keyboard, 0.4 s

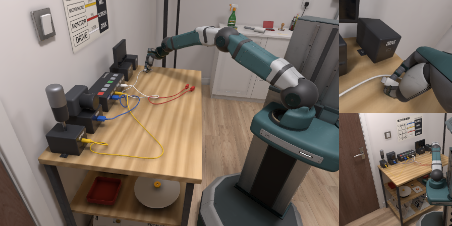R -115 509 1235, -36 93 -5, -34 -8 94, 7, tips 16 29 124, 16 59 125, 7 44 66. Base. Camera 525, 3 55 83, 100 -5 0

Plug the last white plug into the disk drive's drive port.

> d15 s14 k6 q1 l7 x7 middle 0 -1 1
